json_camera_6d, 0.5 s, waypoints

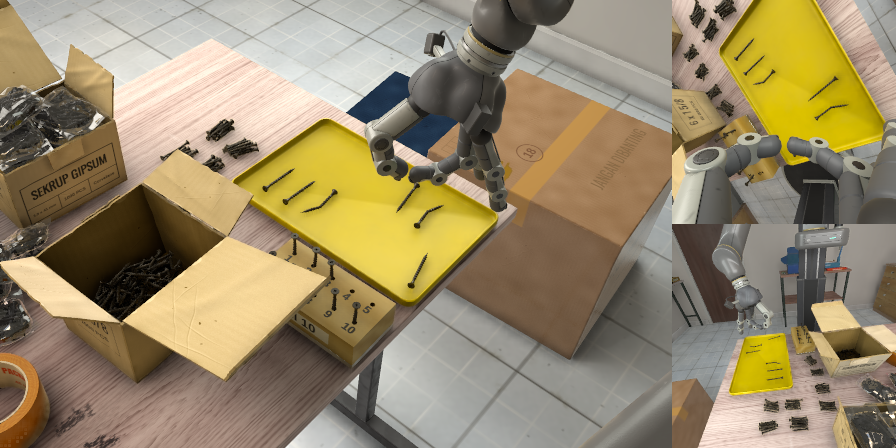R 86 -59 942, -41 69 60, 89 15 43, 6, tips 0 -15 158, 30 124 157, 0 14 160, -30 124 157. Camera 1487, 4 -70 -72
{"arm": {"position": [0.086, -0.059, 0.942], "rotation": [-0.207, -0.707, 0.676, 0.889, 0.152, 0.431], "gripper": 0.006, "thumb": [0.000, -0.015, 0.158], "index": [0.030, 0.124, 0.157], "middle": [0.000, 0.014, 0.160], "ring": [-0.030, 0.124, 0.157]}}

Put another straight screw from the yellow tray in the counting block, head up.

{"arm": {"position": [0.099, -0.073, 0.995], "rotation": [0.220, -0.592, 0.775, 0.963, 0.260, -0.074], "gripper": 0.006, "thumb": [0.000, -0.016, 0.158], "index": [0.030, 0.124, 0.157], "middle": [0.000, 0.014, 0.160], "ring": [-0.030, 0.124, 0.158]}}
